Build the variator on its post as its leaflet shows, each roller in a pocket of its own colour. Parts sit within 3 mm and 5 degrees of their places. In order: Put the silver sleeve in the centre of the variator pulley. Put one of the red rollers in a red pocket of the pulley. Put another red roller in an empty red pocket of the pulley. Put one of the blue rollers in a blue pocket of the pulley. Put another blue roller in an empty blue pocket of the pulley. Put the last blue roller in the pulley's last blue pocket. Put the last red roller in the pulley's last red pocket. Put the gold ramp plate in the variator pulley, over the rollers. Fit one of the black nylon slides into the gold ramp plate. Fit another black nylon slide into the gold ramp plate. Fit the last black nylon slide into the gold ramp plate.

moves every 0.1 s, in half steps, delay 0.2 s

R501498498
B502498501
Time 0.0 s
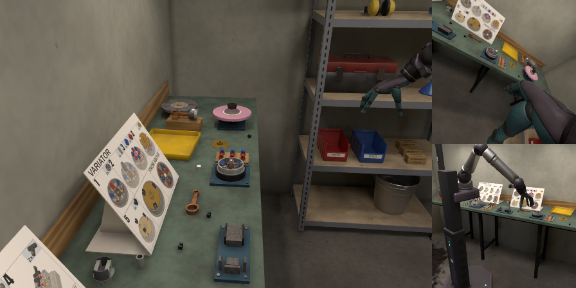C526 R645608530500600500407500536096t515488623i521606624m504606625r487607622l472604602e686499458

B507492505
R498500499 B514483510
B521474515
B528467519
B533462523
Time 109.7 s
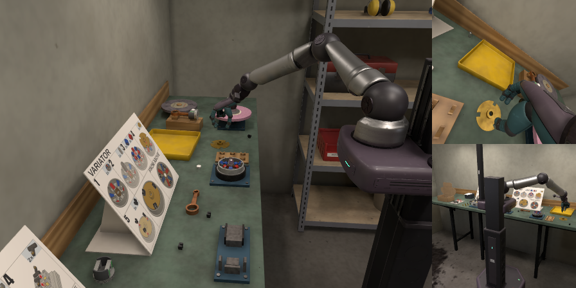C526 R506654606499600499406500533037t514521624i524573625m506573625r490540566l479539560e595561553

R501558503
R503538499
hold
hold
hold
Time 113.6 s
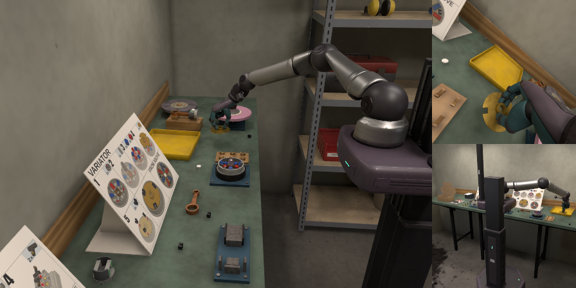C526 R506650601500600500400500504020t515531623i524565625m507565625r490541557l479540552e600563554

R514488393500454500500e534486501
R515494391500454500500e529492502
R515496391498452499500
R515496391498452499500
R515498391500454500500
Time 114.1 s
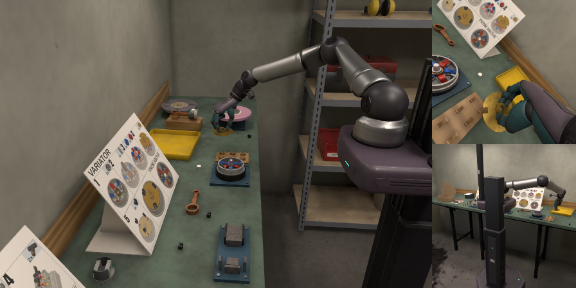C526 R509647580499600500404499471020t515530624i524565625m507565625r490543556l478541551e607560555

R515498391500454500500
R517498391500454500500
R517498391498454499500
R515500391498454499500
R516502393500454500500
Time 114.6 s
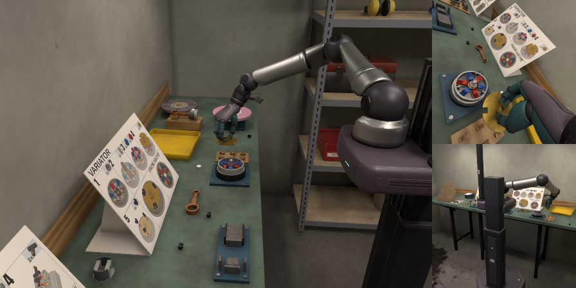C526 R511647557499600500420500440020t515530624i524565625m507565625r490543556l478541551e609558554

R514508401500456500500
R512516424500466500500e489516502
R508524448500478500500e488522504
R505520472
hold
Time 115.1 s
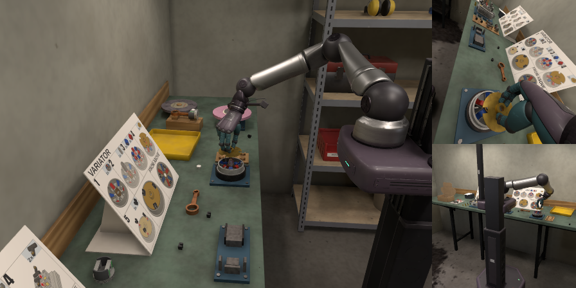C526 R514649538500600500441500419020t515530624i524565625m507565625r490543556l478541551e606559554

hold
hold
hold
R502500501496502499500
R501504503494502498500
R501508503
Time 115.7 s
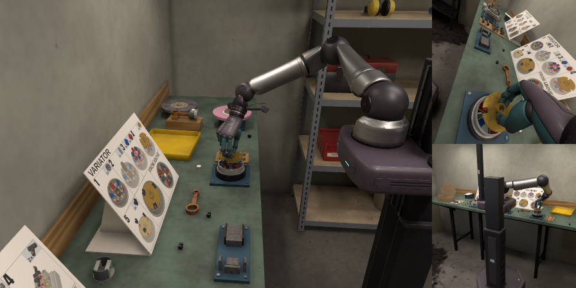C526 R514651536500600500443500418020t515530624i524565625m507565625r490543556l478541551e606560555

R503512499
R503514499
R503516499
R503518499
R501522496
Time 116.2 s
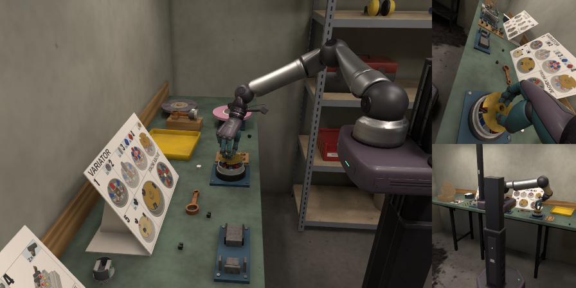C526 R514654536501600497442498418020t515530624i524565625m507565625r490543556l478541551e605563555

R501522496
R501518496
R503510497
hold
hold
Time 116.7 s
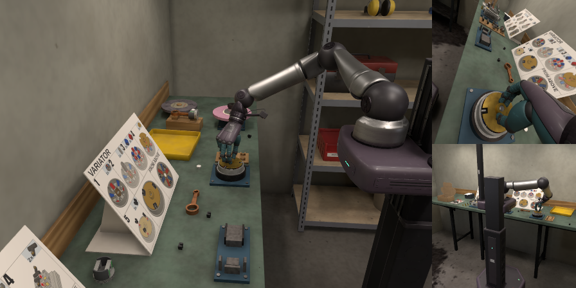C526 R514658536501600497442498418020t515530624i524565625m507565625r490543556l478541551e604566555

hold
hold
R501498496t501511497i499494498m500495498l500501500
Rt500504499i500498499m500498499l500501500
Rt500499500i500501500m500501500l500499500
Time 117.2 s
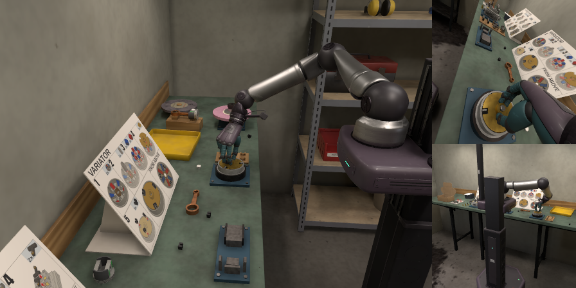C526 R514659536501600497442498418020t515530624i524565625m507565625r490543556l478541551e604566555

Rt500497500i500503500m500503500l500499500
Rt501496500i500505500m500504500
Ri500504500
Rr500499502l501500501
Rt500498500r500497503l501500503
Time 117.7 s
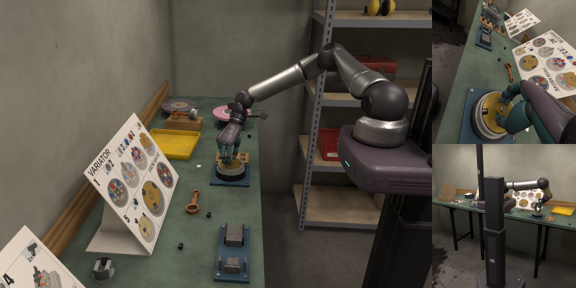C526 R514659536501600497443498418029t515526624i524570625m507569625r490543556l478541551e604566555

R503496499m500501500r500498506l501498506
R503478499t500498500r500499504
R503456499r500500503l500500503
R501442498r500500502l500500503
R503442499r500500502l500500502
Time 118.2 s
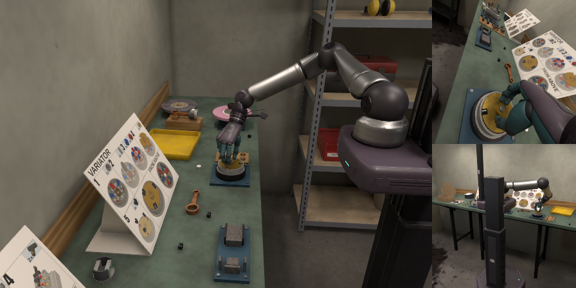C526 R514656536501600497443498418032t515524624i524570625m507571625r490540562l478539557e605564555

R503460499r500500502
Rr500500502l501500501
R501490498r500500502
hold
hold
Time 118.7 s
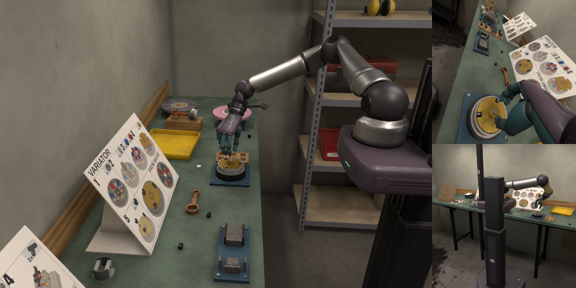C526 R514648536501600497442498418032t515523624i524570625m507571625r490540565l479539559e606559554

hold
Rt500498501i500502501
Rt499491502i498511502m499492496
Rt499479502i496522502m498476477
Rt500471499i494527499m499475462
Rt501473497i497523497m499484461
Ri498515496m500496473
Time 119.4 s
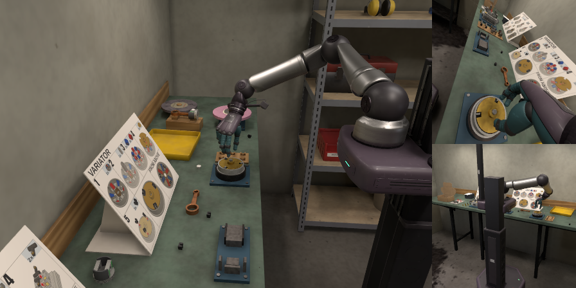C526 R514648536501600497442498418045t514510626i522586628m507554611r490540566l479539559e606559554

Ri496507498m501499488
Rm501499494
hold
R502498494t500510502i499490502
R497498480499496502500t500517502i500489502m500500499
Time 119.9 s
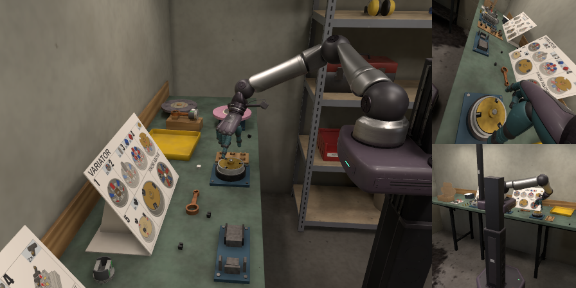C526 R514648536501600497442498418072t515488623i516606624m506544576r490540566l479539559e606559554

R490498461499494502500t500516501i500485501
R483498445500492500500t500511500i500488500
R479498438502490501500t500510500i500489500
R479500433502490501500t500514500i500489500
R480500431502490501500t500513500i500489500
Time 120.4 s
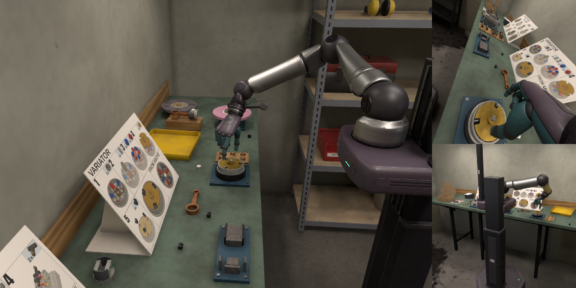C526 R512648530500600497445498416045t515506625i515588626m506544574r490540566l479539559e602558554

R480498431500490500500t500510500i500489500e462502493
R480498431500490500500t500508500i500489500
R477498433500490500500t500500499i500497499
R479498433502490501500t500507498i500491498m500500498r500500499l500500499
R479498433502490501500t500501500i500498500m499500500r500500501l500500501
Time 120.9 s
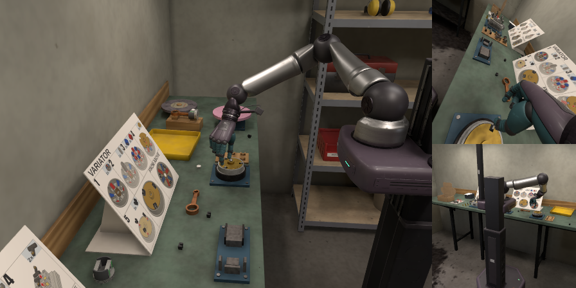C526 R507648517501600498452498413021t515522625i516571626m506544574r490540566l479539559e595558552

R479498433501490503500t500507499i500492499m500500499r500500499l500500499
R479498433499490502500t500501501i500501501m500500501r500500501l500500501
R479498433500490500500t500504499i500496499r499500500l500500499
R479498433500490500500t499498501i499502501r500500501l500500501
R479498433500490500500t499499500
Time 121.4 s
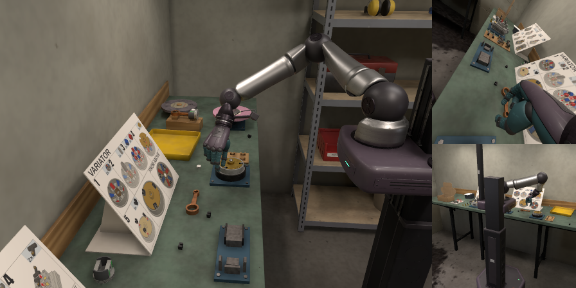C526 R503648503500600499458499409013t515526624i516566625m506543573r490540565l479539559e586557549

R479498433500490500500
R479500433502490501500i500501500
R479502433501488503500
R481506434501490503500e454512480
R480512436499490502500
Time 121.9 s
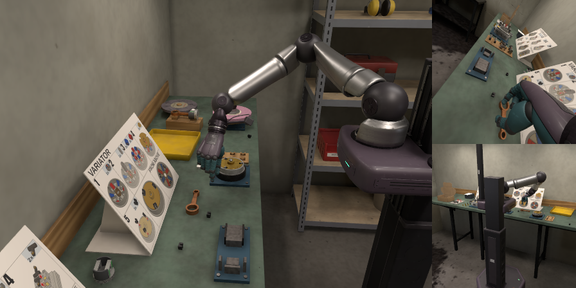C526 R498648490501600499465500406015t515526624i515568626m506543574r490540566l479539560e576556545

R479518438500490500500
R482528443500490500500
R486538450500490500500
R491550465502490501500
R495558479501490503500
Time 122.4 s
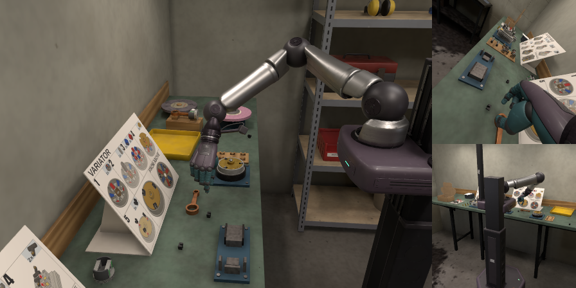C526 R493652477500600499472499404015t515526624i515568625m506543574r490540566l479539560e566560540

R499560491
R501554496499496502500
R503536499
R503520499500498500500
hold
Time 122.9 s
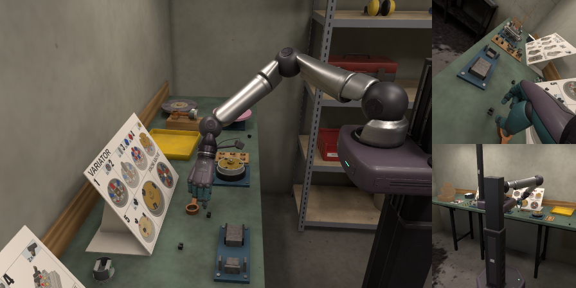C526 R492664473499600500477500403015t515526624i515568625m506543574r490540566l479539560e562568538

hold
hold
hold
R507510498
R511522498
R513528498501500498500
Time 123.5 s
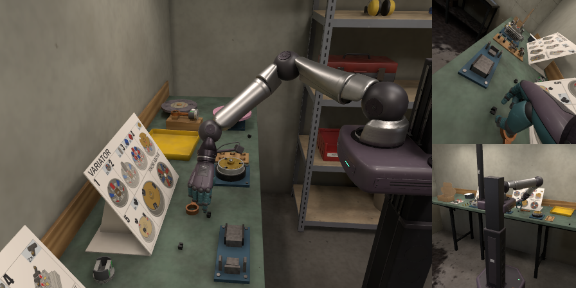C526 R492665473500600500478500402015t515526624i515568625m506543574r490540566l479539560e561569538

R509526499
R504522499
R503520499
R502514501
hold
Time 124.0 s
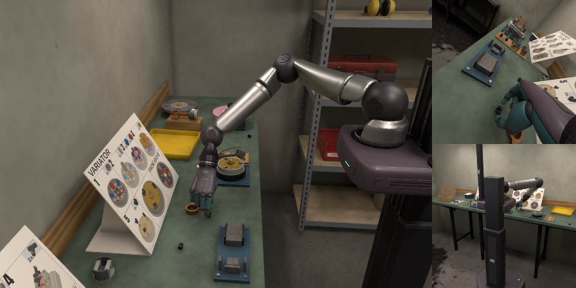C526 R494671473500600500478500402015t515526624i515568625m506543574r490540566l479539560e561572538

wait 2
R503498499
hold
Rt500509500i500495500
hold
Rt500504500i500495500
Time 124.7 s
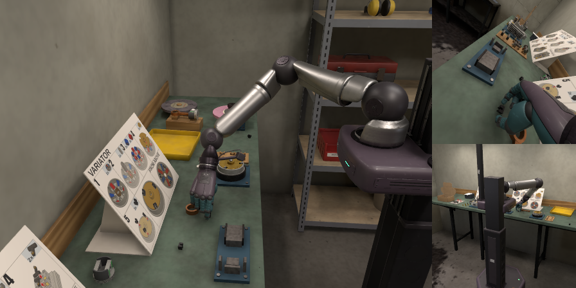C526 R494672473500600500478500402014t515527624i515567626m506543574r490540566l479539560e560573538

Rt500503500i500494500
Ri500496499l500500499
Rt501507498i501492497m500500498r500500498l500500498
Rt502511496i502489496m500500497r500500497l501500497
Ri502491497
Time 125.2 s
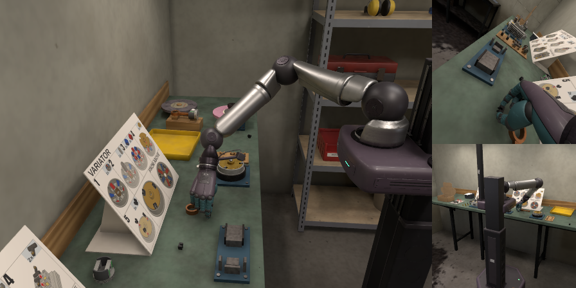C526 R494672473500600500478500402005t515532624i515561625m506544574r490540566l478539559e560573538

R502490501t501511497i501491497m500500497r500500497l501501497
R502476501m500500497r500500497
R502448501m500500497l500500498
R503420499499498497500m500500497r500500497l500500498
R508400513499496497500e523446508
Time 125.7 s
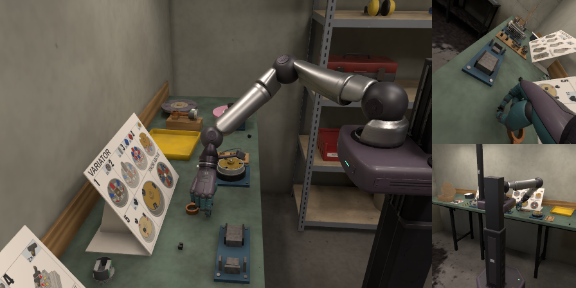C526 R494669473500600500478500402004t515534624i516561625m506544569r490540561l479540555e561571538

R518392538498494495500m500500497r500500497l500501498e542446519
R534408571498492493500e561458532
R547436601498492493500m500500497r500501498l500501498
R558466618498492493500
R561486627500492494500
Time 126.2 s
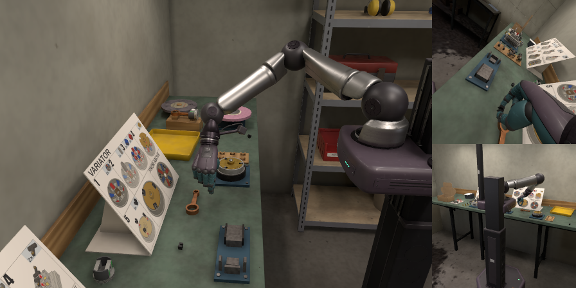C526 R498650483504600499482500402004t515534624i515561625m506544565r491540558l479541552e570560543

R563496630500492494500m500501498r499501499l500501499
R564498633500492494500
R564500631498492493500e565512527
R564500631498494493500r500502499e560514523
R563506628500494494500e550518520
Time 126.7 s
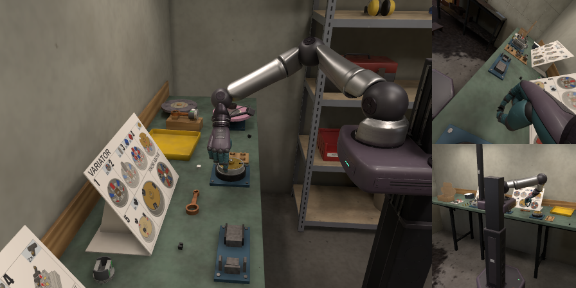C526 R511648510508600499487500401004t515534624i515561625m506545562r490542556l478542551e586560550

R560512625500492494500
R551526603
R535538569501494496500
R520540534
R509526512501498498500
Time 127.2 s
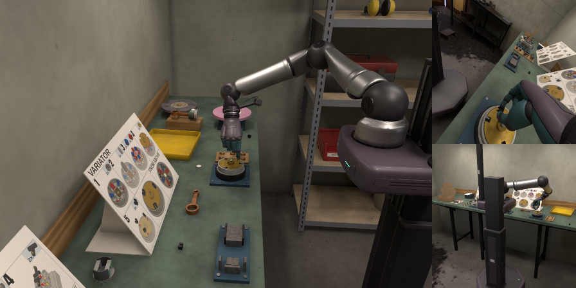C526 R522652534511599498492499400004t515534624i515561625m506545562r490543556l478542551e594565553

hold
hold
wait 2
R503498497501500496500
R505500498503500492500
R501504498
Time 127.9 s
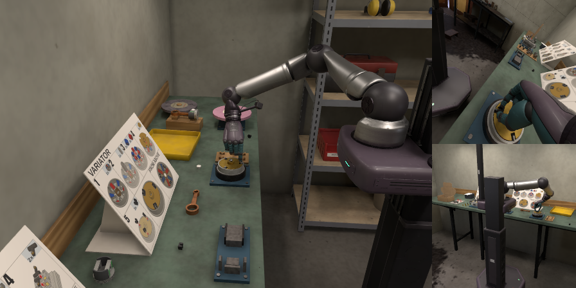C526 R523655536512599499493499400004t515534624i515561625m506545562r490543556l478542551e593567553

R496508499
R499506497
R503504497
R508502496
R510500497
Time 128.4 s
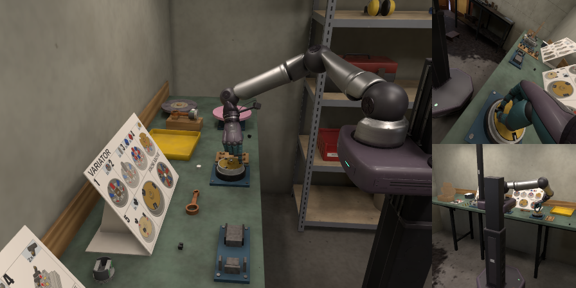C526 R523657536516599499493501400004t515534624i515561625m506545562r490543556l478542551e591567553

R507500498
hold
hold
R503500499
hold
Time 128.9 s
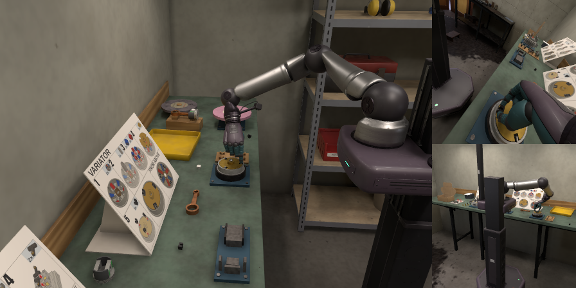C526 R524657535515599500493501400004t515534624i515561625m506545562r490543556l478542551e592567553

R503504499
R503506499
R501508498
R501506498
hold
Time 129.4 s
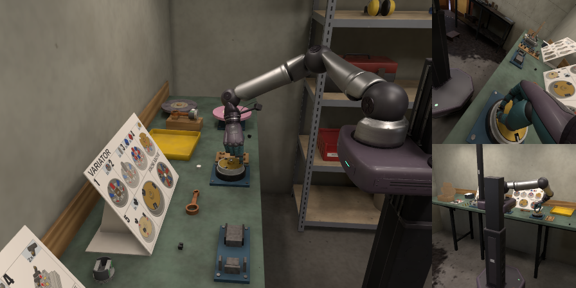C526 R524658536516599499493501400004t515534624i515561625m506545562r490543556l478542551e592567553

R501500498
hold
hold
Rt501505499i501495499
Rt500501500i500499500
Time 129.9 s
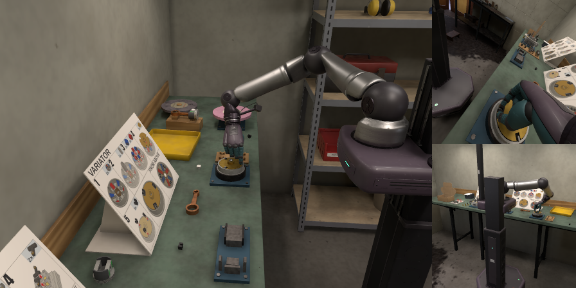C526 R524659536516599500493501400004t515534624i515561625m506545562r490543556l478542551e591568553

Rt500498500i500502500
Rt500497500i500503500
hold
hold
Rt501498500m500499505r500498504l500498504
